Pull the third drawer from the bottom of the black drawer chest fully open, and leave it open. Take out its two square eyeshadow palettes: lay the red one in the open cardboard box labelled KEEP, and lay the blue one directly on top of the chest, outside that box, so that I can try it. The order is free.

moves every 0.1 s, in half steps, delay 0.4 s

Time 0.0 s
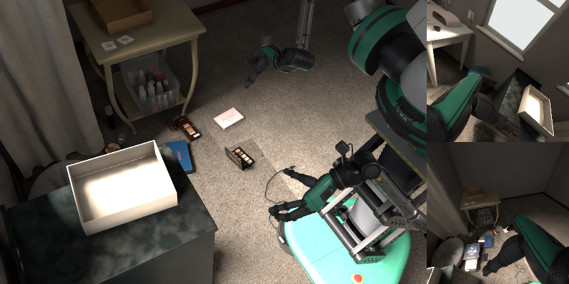C551 R532734509441580503509502600096t515488623i521606624m504606625r487607622l472604602e580651546 L547742404423548541537482591096t515512623i521394624m504394625r487393622l472396602e660764383

hold
R498504500 L498504500
R498516500e499512496 L500516500e498516500
R498532500500500498500e495524493 L500530500e496532499
R496552499503500496500e488542490 L500546502500500498500e496548499
R492566497503500494500e476550485 L498550500e498550500
R491576494503500492500e469554482 L498556500e502552500
R491568494503500494500e472552485 L498550498e498550500
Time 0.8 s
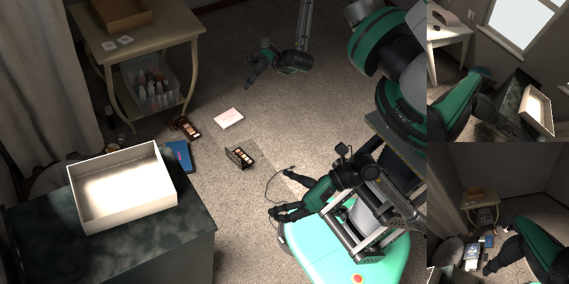C551 R532737508441581503509502600096t515488623i521606624m504606625r487607622l472604602e579651546 L547745404423548541537481591096t515512623i521394624m504394625r487393622l472396602e660765383

R492566497503500494500e474552485 L500546500e496550499
R496562497503500494500e479552490 L500542500e492550499
R494566497503500494500e476554487 L500544500e494552499
R494566497503500494500e476556487 L500544500e494552499
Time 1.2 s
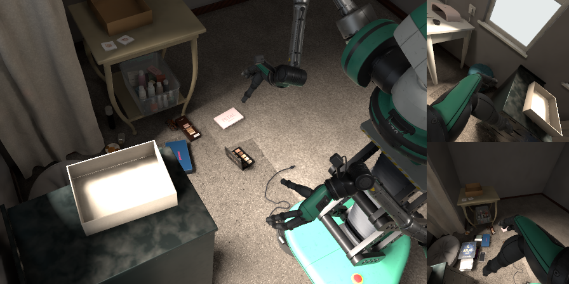C551 R530751508445583505509500600096t515488623i521606624m504606625r487607622l472604602e575661543 L547756404423549541537481591096t515512623i521394624m504394625r487393622l472396602e660775383

R492568497503500492500e476556487 L500544500e492552501
R494568497503500492500e476556487 L500542500e490554500
R494568497503500494500e476558487 L500542502e488554500
R494568497503500494500e476558487 L500540502e488554500
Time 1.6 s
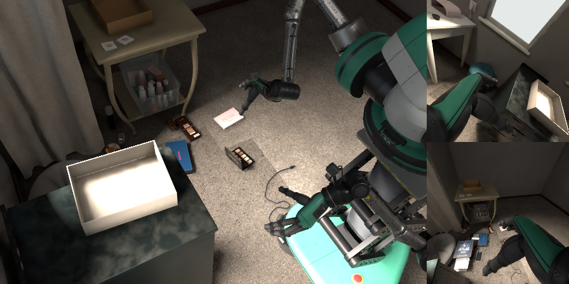C551 R529767507448585508509497600096t515488623i521606624m504606625r487607622l472604602e568675539 L547767404423549541537481591096t515512623i521394624m504394625r487393622l472396602e659788383

R494570499503500492500e474558487 L500538500e488554500
R496564499503500492500e479556490 L500534500e484554499
R498546500503500494500e491548496 L502522500e476552500
R498522500 L502506500500500502500e482530499
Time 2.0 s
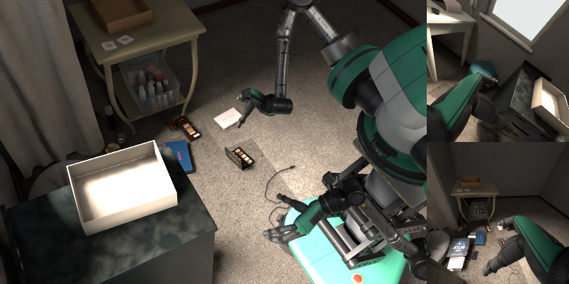C551 R528781507452587510509494599096t515488623i521606624m504606625r487607622l472604602e563687536 L547775404423549541537481591096t515512623i521394624m504394625r487393622l472396602e657799383

hold
R502498500
hold
hold
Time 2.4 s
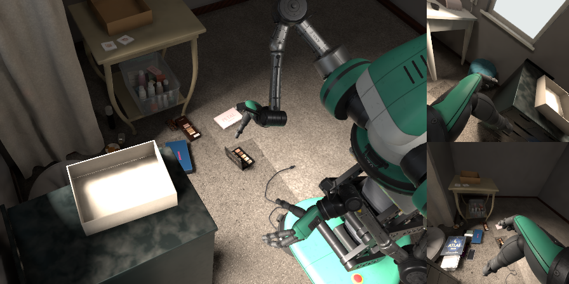C551 R528791506456589511509492599096t515488623i521606624m504606625r487607622l472604602e561697535 L547781404423549541537481591096t515512623i521394624m504394625r487393622l472396602e653809383

L498502500
Rt509506502i501505498m500502500
Rt535528501i505518491m500514497r499506498l499501499
Rt554560487i509528483m501529491r496520492l494506496
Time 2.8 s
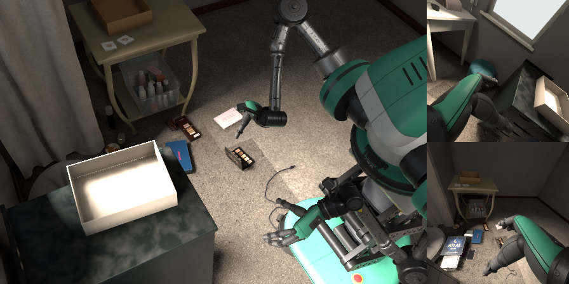C551 R528791506456589511509492599096t515488623i521606624m504606625r487607622l472604602e560696535 L547780404423548541537482591096t515512623i521394624m504394625r487393622l472396602e653809383

Rt544585466i511531476m501537482r493529484l488510492
Rt520568465m502533478r492528480l484516485
Rt498540477r494520482l486514484
Rt493514492i502507491m501510490r496512487l490510488
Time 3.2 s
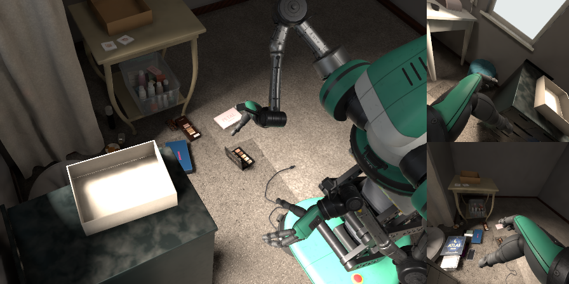C551 R528791506456589511509492599092t551515624i526622616m504622622r486615619l470604602e560696535 L547780404423548541537482591096t515512623i521394624m504394625r487393622l472396602e653809383

Rt495507497m500504495
Rt498504498l497504494
R497510504495504503500t499503498
R495522505487508504500
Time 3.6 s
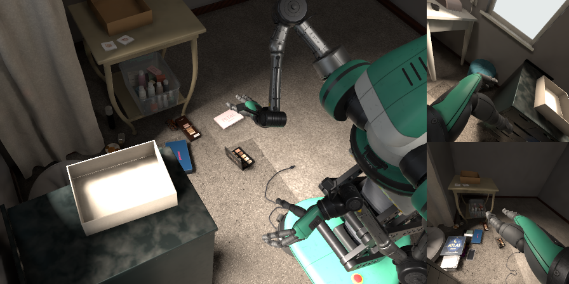C551 R528791506456589511509492599050t571583589i533642599m506655600r478646596l454620588e560696535 L547780404423548541537482591096t515512623i521394624m504394625r487393622l472396602e653809383

R492536509480514509500
R492546511474520511500
R492554513471522513500
R492554513469522513500
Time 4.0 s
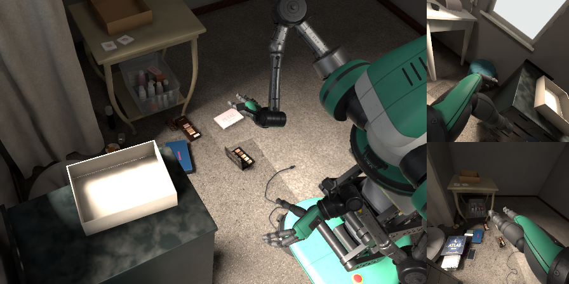C551 R527793507455589509511496599047t569588587i534644596m506655600r477648593l451622584e560698537 L547780404423548541537482591096t515512623i521394624m504394625r487393622l472396602e653809383

R492554511471524513500
R494554509471526513500
R496554509471526513500
R496552509471524513500
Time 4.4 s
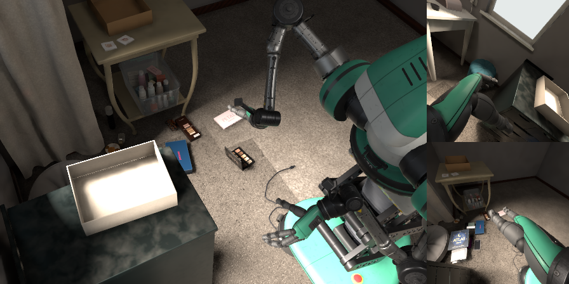C551 R525803509448585499525516595047t569588587i534644596m506655600r477648593l451622584e561705543 L547780404423548541537482591096t515512623i521394624m504394625r487393622l472396602e653809383

R496550509471524513500
R499548508473526515500
R499546508473526515500
R501544506473526513500
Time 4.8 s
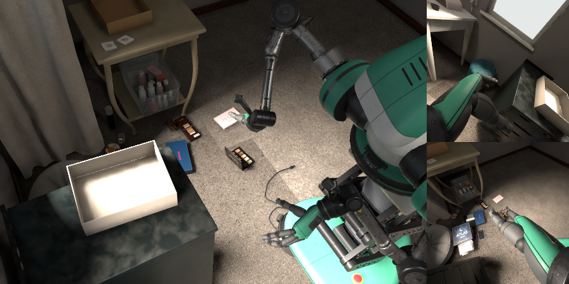C551 R524814510439579493539538584047t569588587i534644596m506655600r477648593l451622584e562713549 L547780404423548541537482591096t515512623i521394624m504394625r487393622l472396602e653809383

R499540506473526513500
R499538504473526513500
R501536504473526513500
R504536503473526513500
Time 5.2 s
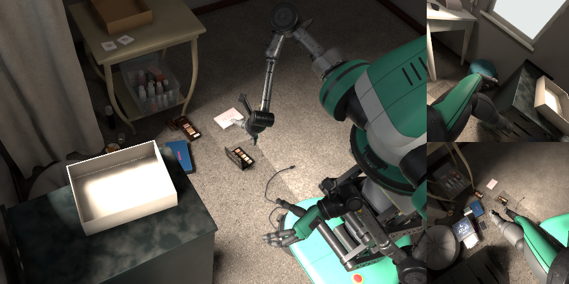C551 R523824512430570490548558566047t569588587i534644596m506655600r477648593l451622584e564719553 L547780404423548541537482591096t515512623i521394624m504394625r487393622l472396602e653809383

R504532503473526513500
R504530501473526513500
R504528501472526511500
R506528499472526511500
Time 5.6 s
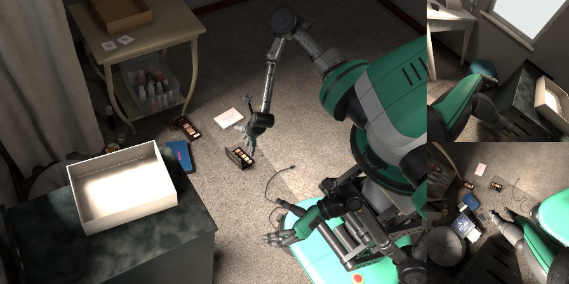C551 R522831512421561492552573544047t569588587i534644596m506655600r477648593l451622584e566723556 L547780404423548541537482591096t515512623i521394624m504394625r487393622l472396602e653809383

R506526499472526509500
R508524499472526507500
R509522498470526507500
R511522498470526507500
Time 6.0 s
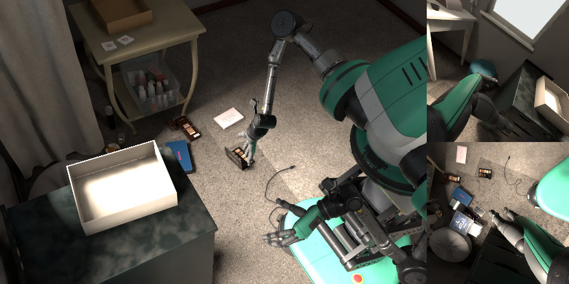C551 R523836513416553496551583521047t569588587i534644596m506655600r477648593l451622584e567726557 L547780404423548541537482591096t515512623i521394624m504394625r487393622l472396602e653809383

R511522498471526505500
R511522496469526502500
R513520494469526501500
R513520496471528501500
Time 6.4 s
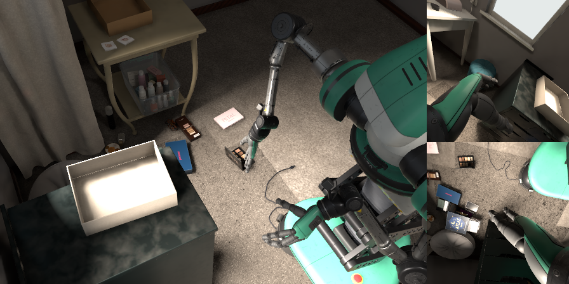C551 R525842512412548503547588491047t569588587i534644596m506655600r477648593l451622584e568730559 L547780404423548541537482591096t515512623i521394624m504394625r487393622l472396602e653809383

R513520496471528501500
R513520494470528499500
R512518492470526497500
R512518492470526497500
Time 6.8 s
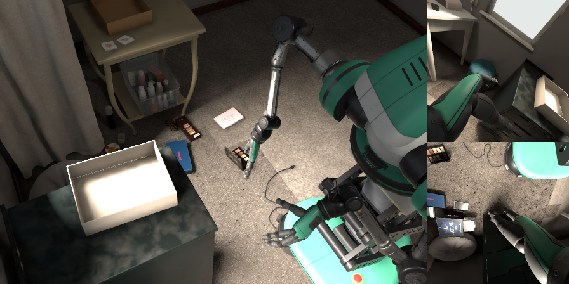C551 R527846512413548510541583464047t569588587i534644596m506655600r477648593l451622584e569733560 L547780404423548541537482591096t515512623i521394624m504394625r487393622l472396602e653809383

R512518490470528497500
R512518488470528497500
R508518487472528495500
R506520487472528495500
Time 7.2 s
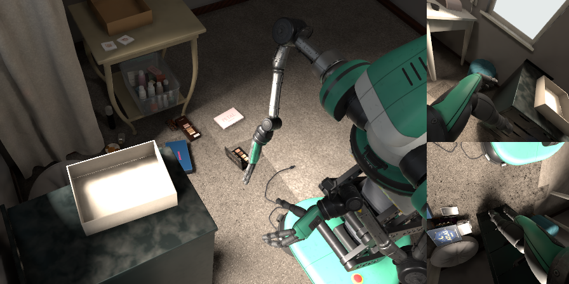C551 R530850511416552516533573440047t569588587i534644596m506655600r477648593l451622584e570736560 L547780404423548541537482591096t515512623i521394624m504394625r487393622l472396602e653809383

R503520484470528495500
R503520484470528495500
R499518482470528495500
R500518480470528495500
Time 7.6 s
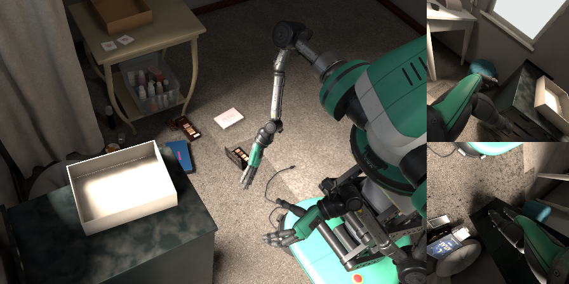C551 R532854508422558522521557421047t569588587i534644596m506655600r477648593l451622584e571740561 L547780404423548541537482591096t515512623i521394624m504394625r487393622l472396602e653809383

R496520477470526497500
R494520477470526497500
R493520474470528495500
R491520474470528495500
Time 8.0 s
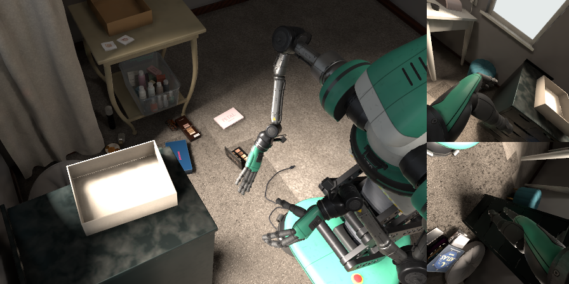C551 R532858505428565524507541409047t569588587i534644596m506655600r477648593l451622584e571744560 L547780404423548541537482591096t515512623i521394624m504394625r487393622l472396602e653809383

R487522471470526495500
R485522473470526495500
R485524471471526493500
R485524471471526493500
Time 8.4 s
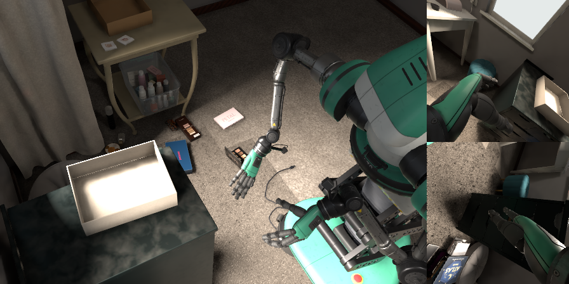C551 R531863499436573522487519403047t569588587i534644596m506655600r477648593l451622584e572752559 L547780404423548541537482591096t515512623i521394624m504394625r487393622l472396602e653809383

R483524470471526493500
R483526470471526493500
R483526470471526491500
R483528470472526489500
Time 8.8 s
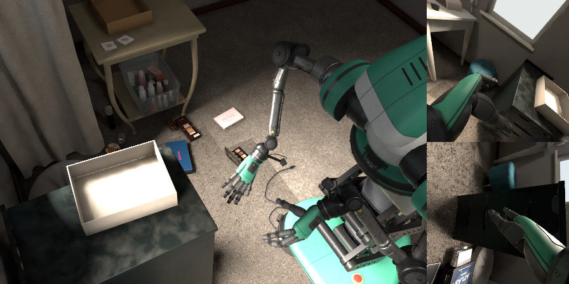C551 R528868493442580519472502404047t569588587i534644596m506655600r477648593l451622584e573759558 L547780404423548541537482591096t515512623i521394624m504394625r487393622l472396602e653809383

R481528470472528489500
R483528469472528489500
R485528469472526489500
R485530471474526489500
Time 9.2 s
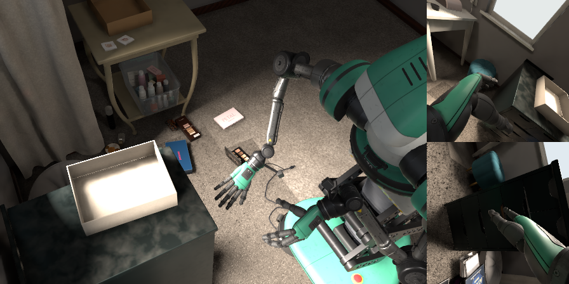C551 R525873487451586512454485413047t569588587i534644596m506655600r477648593l451622584e575768555 L547780404423548541537482591096t515512623i521394624m504394625r487393622l472396602e653809383

R485530471474526487500
R487530471474526487500
R489530472474524487500
R493530474474524487500e507534471
